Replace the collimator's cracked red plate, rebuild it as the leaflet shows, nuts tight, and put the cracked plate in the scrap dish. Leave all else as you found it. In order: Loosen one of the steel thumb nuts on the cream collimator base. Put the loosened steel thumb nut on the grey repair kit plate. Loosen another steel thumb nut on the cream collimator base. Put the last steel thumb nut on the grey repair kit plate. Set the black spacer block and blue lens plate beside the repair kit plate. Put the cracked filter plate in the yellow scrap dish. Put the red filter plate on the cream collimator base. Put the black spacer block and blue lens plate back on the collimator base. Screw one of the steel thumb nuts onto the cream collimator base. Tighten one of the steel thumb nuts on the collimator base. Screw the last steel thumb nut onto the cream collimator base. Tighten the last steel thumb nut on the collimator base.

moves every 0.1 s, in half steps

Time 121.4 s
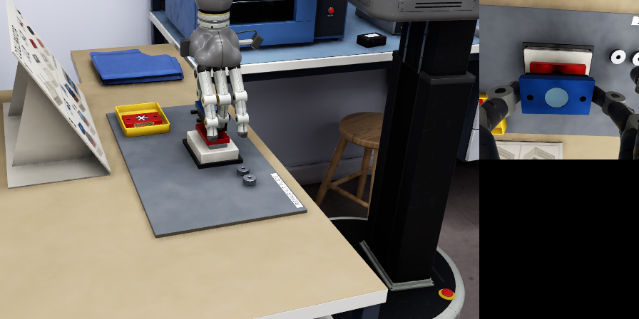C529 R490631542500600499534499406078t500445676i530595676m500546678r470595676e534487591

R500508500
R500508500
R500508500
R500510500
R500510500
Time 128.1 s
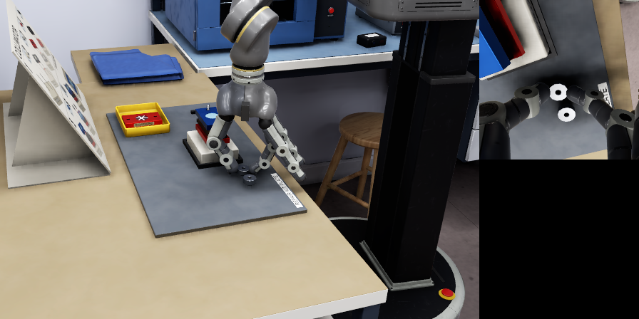C529 R507649521500600500600500494019t500476675i530605672m500519676r470607671e529504580

R500496500
R500482500r500499500
R500464500r500499500
R501440503
R501420503t500506499r500496502
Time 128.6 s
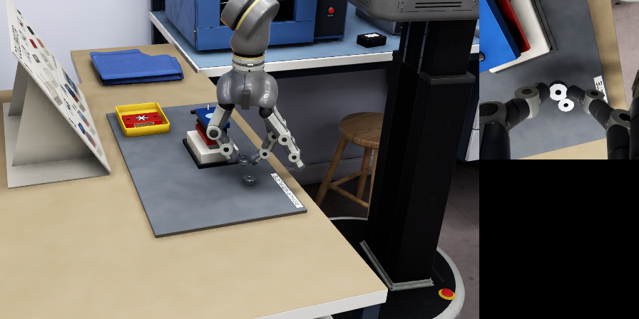C529 R507641521500600500600500494019t500476675i530602674m500519677r470605671e531498582

R496404504r500494503
R490402515
R475422541t500507498i500506496m500491497r500495502
R458450566r500496502
R446478583
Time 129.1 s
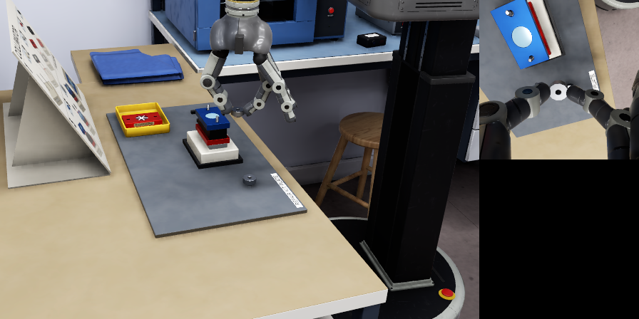C529 R502619529500600499600500494019t500477675i530602674m500519677r470598675e534484596

R441496587r500496501
R446506583e484492541
R454512571
R471520546
R486524524
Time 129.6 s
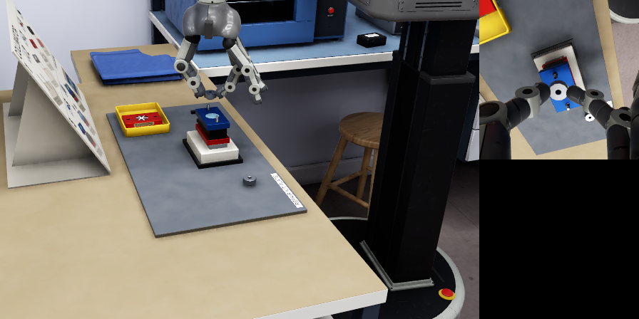C529 R489621549501600499600499494019t500477675i530603674m500519677r470594676e529482606

R494516508
hold
hold
hold
hold
R500504500
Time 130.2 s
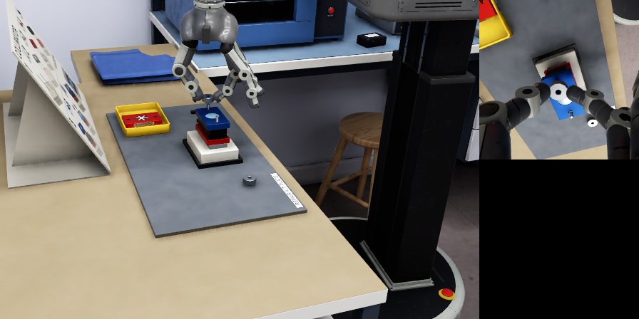C529 R488624550500600500600500494019t500477675i530603674m500519677r470594676e528483606

R500508500
R500512500
R500512500
R500510500
R500508500
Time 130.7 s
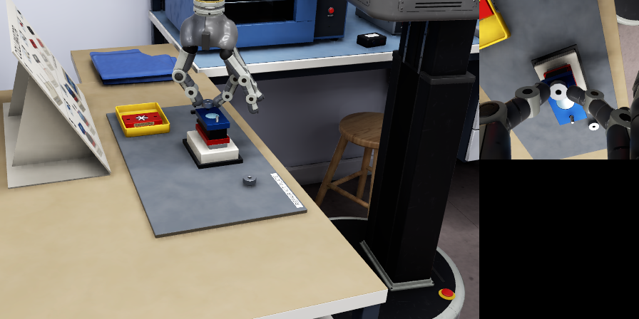C529 R488627550500600500600500494019t500477675i530603674m500520677r470594676e527485605

hold
R500502500
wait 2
R500502500500546500500
R500502500500592500500
R500502500500608500500
